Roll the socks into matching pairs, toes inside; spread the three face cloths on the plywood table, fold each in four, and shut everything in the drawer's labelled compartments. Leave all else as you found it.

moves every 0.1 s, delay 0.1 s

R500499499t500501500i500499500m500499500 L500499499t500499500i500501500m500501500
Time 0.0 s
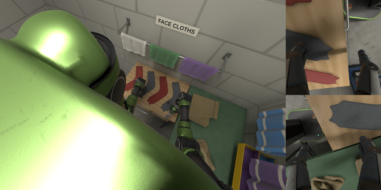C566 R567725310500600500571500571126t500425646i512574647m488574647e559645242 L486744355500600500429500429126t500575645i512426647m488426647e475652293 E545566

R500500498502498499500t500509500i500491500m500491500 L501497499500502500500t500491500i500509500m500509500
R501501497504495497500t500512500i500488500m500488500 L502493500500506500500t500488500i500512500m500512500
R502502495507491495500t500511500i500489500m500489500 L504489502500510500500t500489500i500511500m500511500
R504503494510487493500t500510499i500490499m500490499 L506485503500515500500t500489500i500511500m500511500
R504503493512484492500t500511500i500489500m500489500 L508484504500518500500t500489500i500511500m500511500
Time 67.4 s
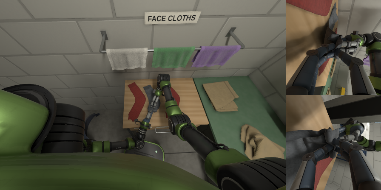C560 R521690331461548421478412457000t500492644i512505647m488507647e549641282 L516693319540526588511403523000t500508646i512496647m488496646e418652252 E514560

hold
L500500499
L500501498501500500500t500477486i500518489m500515491
L500502497502500499500t500495495i500500496m500499497
L500502497503500499500t500515499i500482499m500482500
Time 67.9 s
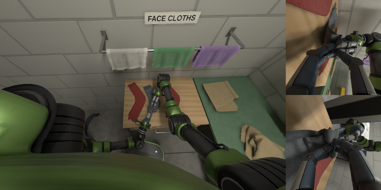C560 R521690331461548421478412457000t500492644i512505647m488507647e549641282 L515693319540526588511403523000t500508646i512496647m488495646e418652252 E514560

L499502497503500499500t500521501i500480500m500478501
L499502497503500499500t500523502i500476501m500477502
L500502498503500498500t500512501i500486501m500488501
L500502499i500494500
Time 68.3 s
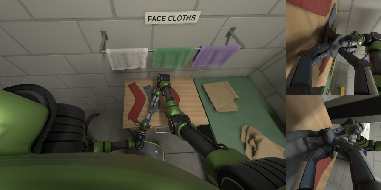C560 R521690331461548421478412457000t500492644i512505647m488507647e549641282 L515694319541522589510403520031t500525646i512478647m488477647e419652252 E514560

L501502499502500499500
L500502499503499499500
L500502499
L500503499502500499500
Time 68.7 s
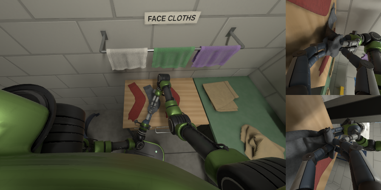C560 R521690331461548421478412457000t500492644i512505647m488507647e549641282 L515694318541520589508402518040t500530646i512472647m488472647e421653253 E514560

L501502500
L501502501
L502502501
hold
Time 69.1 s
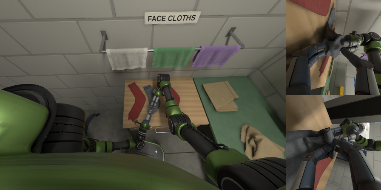C560 R521690331461548421478412457000t500492644i512505647m488507647e549641282 L515695319541517590507402516040t500530646i512472647m488472647e422653253 E514560

L501500500
hold
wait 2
L501500501
L502500503
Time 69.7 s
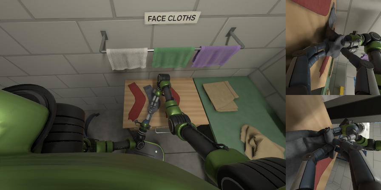C560 R521690331461548421478412457000t500492644i512505647m488507647e549641282 L515696319541517590507402516040t500530646i512472647m488472647e423653253 E514560

L503499505
L504499507
L504498506
L503497505
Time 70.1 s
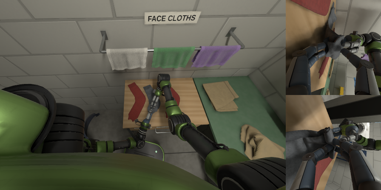C560 R521690331461548421478412457000t500492644i512505647m488507647e549641282 L516696321541517590507402516040t500530646i512472647m488472647e424654252 E514560

L502496504
L502495503
hold
hold
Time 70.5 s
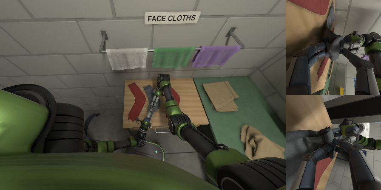C560 R521690331461548421478412457000t500492644i512505647m488507647e549641282 L517695323541517590507402516040t500530646i512472647m488472647e425654251 E514560

L500499499
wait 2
R501498499 L499501497
L498502496499500501500
R501497499 L497504493498500501500
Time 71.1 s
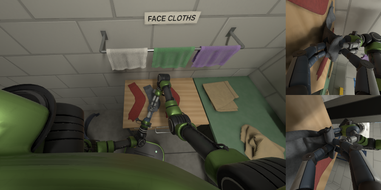C560 R521690331461548421478412457000t500492644i512505647m488507647e549641282 L517694323541517590507402516040t500530646i512472647m488472647e424654251 E514560

R500497499499500501500 L497505491498500501500
R500496499 L496505490498500501500
L495504489
R500497499499500501500 L495503489
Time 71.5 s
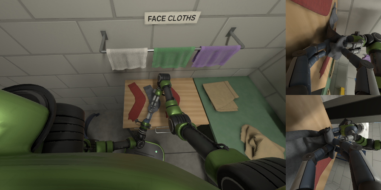C560 R521689331461547421479412458000t500492644i512505647m488507647e550641282 L516696321541520589508402518040t500530646i512472647m488472647e423653252 E514560

R500497499 L495502488
R500497499 L496502489
R501497499499500500500 L496501490
L497500491
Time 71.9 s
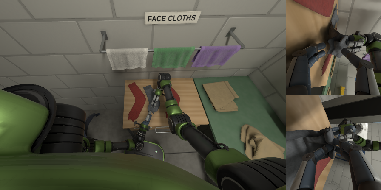C560 R521688331460546421480411458000t500492644i512505647m488507647e550640283 L514697317540520589509402519040t500530646i512472647m488472647e421653254 E514560

L497500493
L498499495
hold
hold
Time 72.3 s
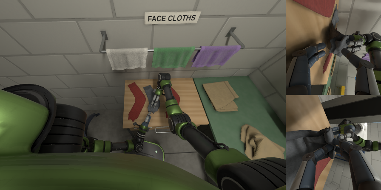C560 R522688331461546420479411459000t500492644i512505647m488507647e550640283 L513697315540521589509402519040t500530646i512472647m488472647e420652255 E514560

hold
R500498498 L502498500t500504500i500496500m500496500
R499497498 L503496502501500499500
R499496498500500501500 L504495504503500498500t500503500
R500496499 L504494505504500498500
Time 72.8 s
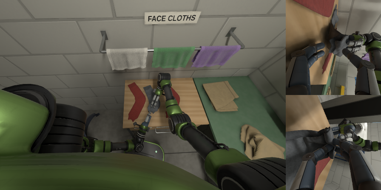C560 R521688331461546420479411459000t500492644i512505647m488507647e550640283 L514696315541520589508402518046t500532646i512469647m488469647e420652255 E514560

R500496499 L505494506505500498500
R500496499 L505495507505500498500
L505496508505500498500
L505497509504500498500
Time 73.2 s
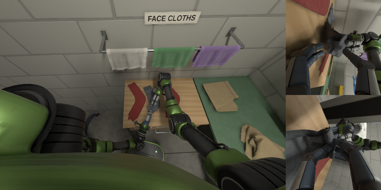C560 R521686331460545420480411459000t500492644i512505647m488507647e550640283 L515695318541514590506401513047t500533646i512468647m488468647e422653254 E514560

R500498499 L505498509503500499500
L505498509503500499500
L505497509
L505496508
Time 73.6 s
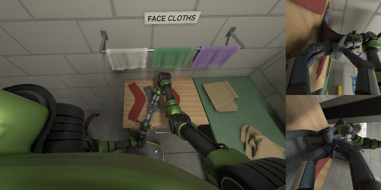C560 R521686331460545420480411459000t500492644i512505647m488507647e550640283 L517694321541510591504401509047t500533646i512468647m488468647e426654252 E514560

L504496506
L502497504
L501498502
hold
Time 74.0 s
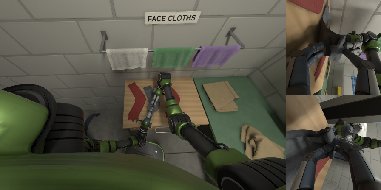C560 R521686331460545420480411459000t500492644i512505647m488507647e550640283 L518693323541509591504400509047t500533646i512468647m488468647e427654252 E514560

hold
L501502499
L501504499
L501506500
L501506500
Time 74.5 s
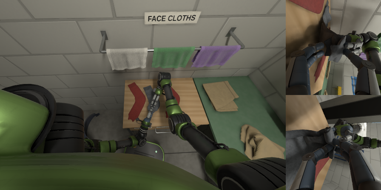C560 R521686331460545420480411459000t500492644i512505647m488507647e550640283 L518694323541509591504400508049t500534646i512468647m488468647e428655252 E514560

R500499498 L501505500
hold
Lt500496499
Lt500495499
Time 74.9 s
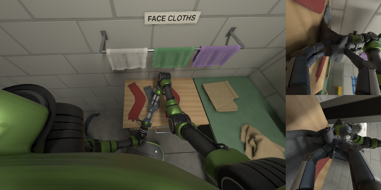C560 R521686331460546420480411459000t500491644i512505647m488507647e550640283 L518695323541509591503400508051t500537646i512468647m488468647e429655252 E514560

Lt500494499
hold
Lt500494500
Lt500494500
Lt500499500i500494500m500494500
L501500500t500502500i500493500m500493500
L500499500t500503500
L500498500t500503500
